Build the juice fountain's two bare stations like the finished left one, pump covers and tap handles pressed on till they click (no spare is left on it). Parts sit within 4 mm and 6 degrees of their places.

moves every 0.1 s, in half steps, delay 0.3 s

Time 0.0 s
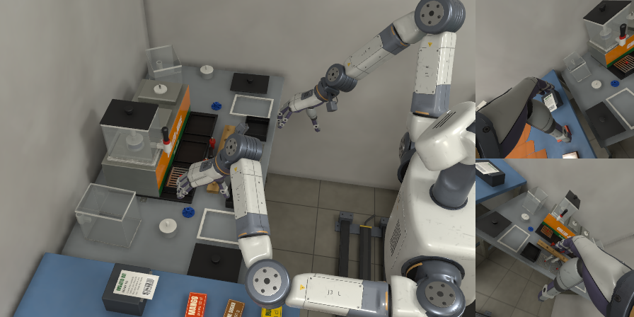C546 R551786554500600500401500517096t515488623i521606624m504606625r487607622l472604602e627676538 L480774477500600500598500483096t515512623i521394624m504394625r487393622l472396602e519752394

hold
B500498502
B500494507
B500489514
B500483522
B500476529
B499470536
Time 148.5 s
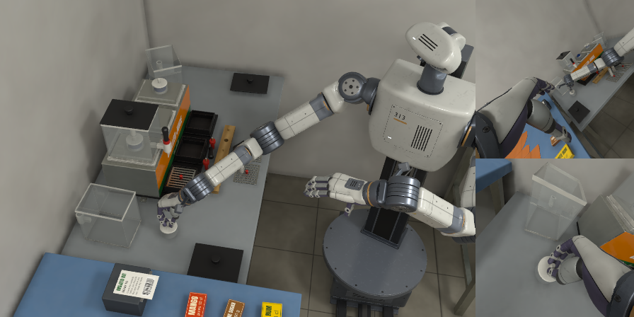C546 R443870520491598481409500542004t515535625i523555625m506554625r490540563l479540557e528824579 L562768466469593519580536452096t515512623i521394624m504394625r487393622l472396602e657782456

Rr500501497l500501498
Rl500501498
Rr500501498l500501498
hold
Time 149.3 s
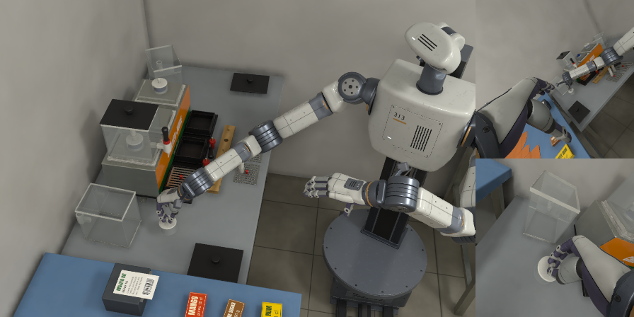C546 R443864520491598481409500542004t515536625i523555625m506554625r490541557l478541552e527823580 L562768466469593519580536452096t515512623i521394624m504394625r487393622l472396602e657782456

R527442585r500502499e492490599
R530434592503500501500
R531432594503500501500t501510497i499495498m500495497
R532432596t501511496m499494497
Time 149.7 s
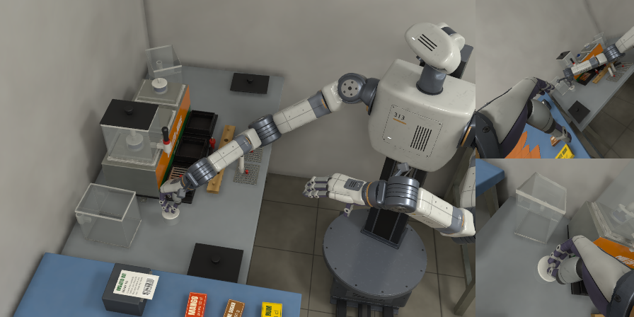C546 R446858529491598482409499542004t515536625i523555625m506554625r490542556l478542551e527824589 L562768466469593519580536452096t515512623i521394624m504394625r487393622l472396602e657782456

R530432596503500501500t501512496i499494498
R530434596
R531434594504500500500m500494497
R531432594
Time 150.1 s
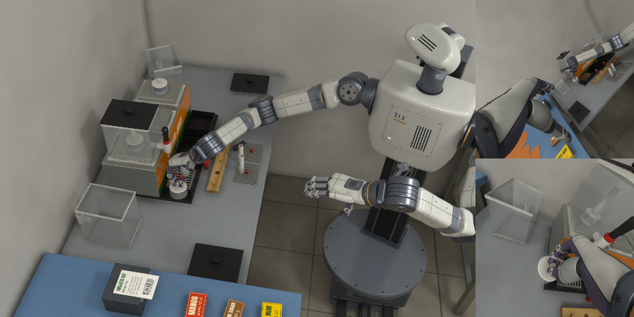C546 R452845548490598483410498543004t515536624i523555625m506554625r490543556l478542551e526819610 L562768466469593519580536452096t515512623i521394624m504394625r487393622l472396602e656782456

R531432594504500500500
R531434594
R530434596503500501500
R531434598503500501500
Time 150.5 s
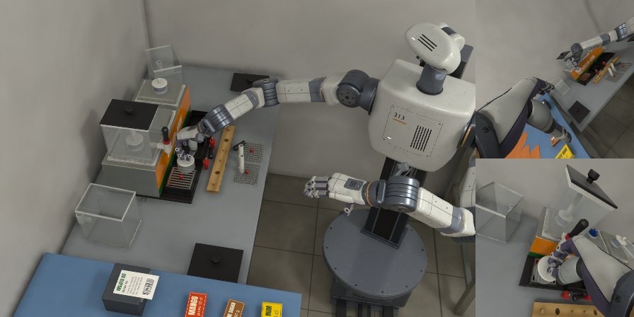C546 R458831567489598485410496542003t515536624i524555625m506554625r490543556l478542551e529813627 L562768466469593519580536452096t515512623i521394624m504394625r487393622l472396602e656782456

R531434598504500500500
R530436596e525510524
R529436595e521504521
R523444586503500501500
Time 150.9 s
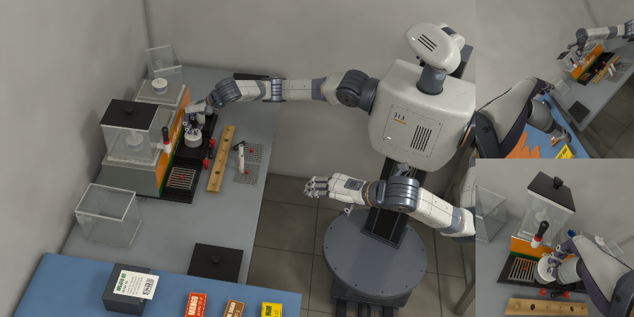C546 R464818585488598487409494542003t515536624i524555625m506554625r490543556l478542551e536816635 L562768466469593519580536452096t515512623i521394624m504394625r487393622l472396602e656782456

R513454574
R495468560
R478480546502502499500t500509497
R455492537t500507498i499496498m500496497
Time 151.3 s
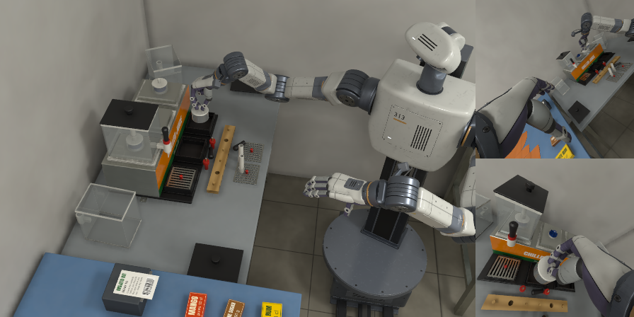C546 R469806603487598488409493542003t515536624i524555625m506554625r490543556l478542551e541818639 L562768466469593519580536452096t515512623i521394624m504394625r487393622l472396602e657782456

R437502530503500501500
R414512523m500496498
R397520520t500509498i499495499m500495498e474462497
R386522521t500510497e469452495
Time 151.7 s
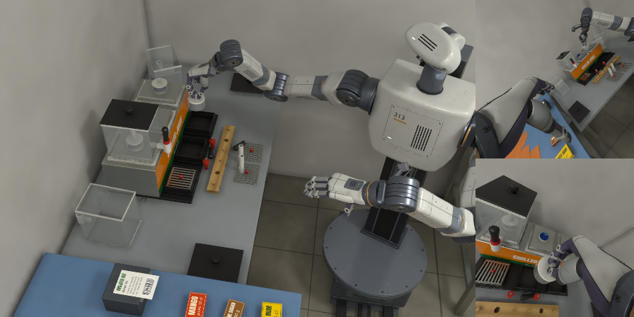C546 R464803612487599489410493542004t515536624i524555624m506554625r490543556l478542551e540816640 L562768466469593519580536452096t515512623i521394624m504394625r487393622l472396602e657782456

R383524520t500511496i498494498m500494497e464444490
R384522517
R387522518
R404520517m499494497
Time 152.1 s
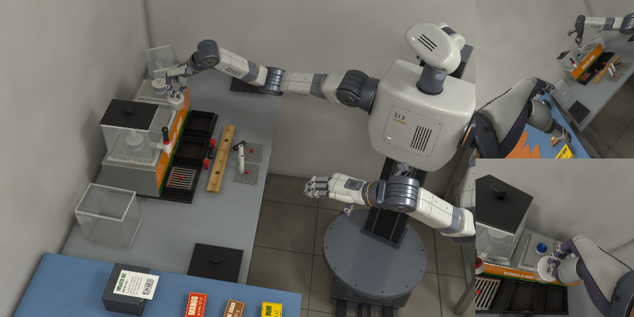C546 R444806617488599490409493542004t515536625i524555625m506554625r490543556l478542551e535809639 L562768466469593519580536452096t515512623i521394624m504394625r487393622l472396602e657782456

R425516514
R453516509
R476518505
R490518502
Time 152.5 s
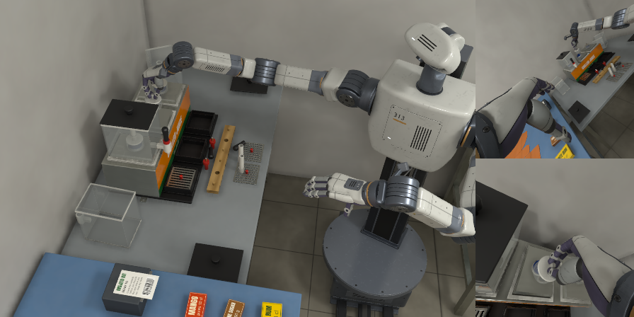C546 R423811620488599490409493542004t515536624i523555625m506554625r490543556l478542551e528795635 L562768466469593519580536452096t515512623i521394624m504394625r487393622l472396602e657782456

R496510500t501507498i500496498m500496498
R499506498
hold
hold
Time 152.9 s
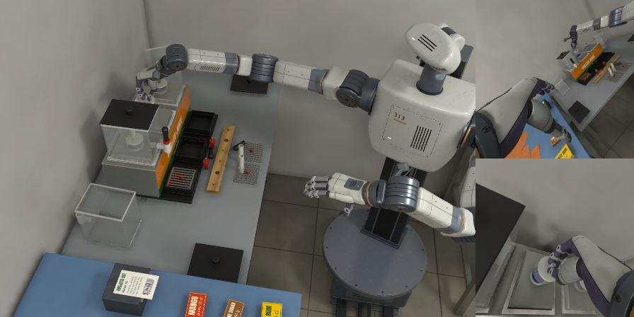C546 R418814621487599490409492542004t515536624i523555625m506554625r490543556l478542551e525790634 L562768466469593519580536452096t515512623i521394624m504394625r487393622l472396602e656782456

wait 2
R499504498501500497500
R499506498505500496500
R498506496506500495500
R498510496506500495500
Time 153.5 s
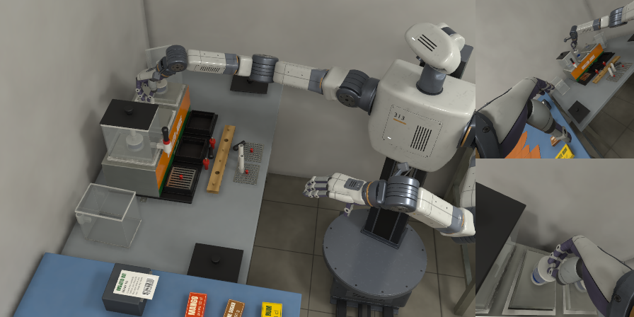C546 R418814621487599490410492542004t515535624i524555624m506554625r490543556l478542551e526790634 L562768466469593519580536452096t515512623i521394624m504394625r487393622l472396602e656782456

R499516498
R500522500
R500528500
R500530500
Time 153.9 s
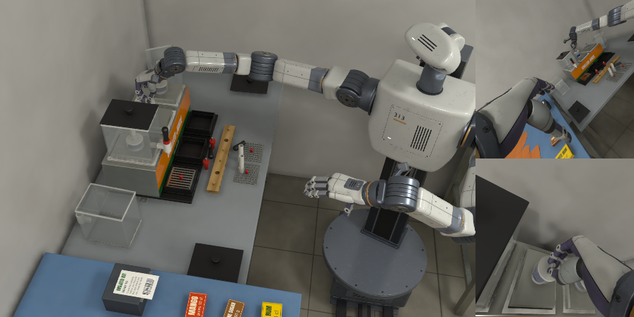C546 R418816620490599493409494542004t515535624i524555624m506554625r490543556l478542551e525787633 L562768466469593519580536452096t515512623i521394624m504394625r487393622l472396602e656782456

R500528500
R500526500
R500516500
hold
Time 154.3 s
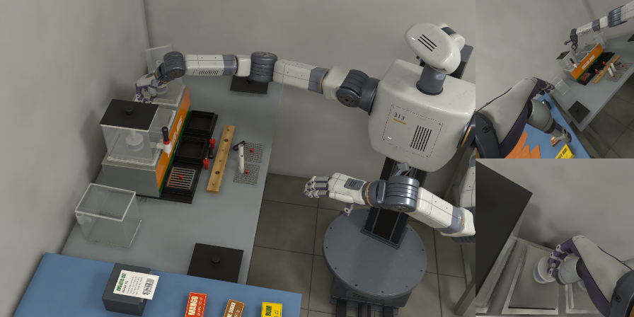C546 R418821621490599494409494542004t515535624i524555624m506554625r490543556l478542551e525788633 L562768466469593519580536452096t515512623i521394624m504394625r487393622l472396602e656782456

hold
Rt501508498i498495499m500495498
Rt501510497i498494498m499494497
Rt501511497
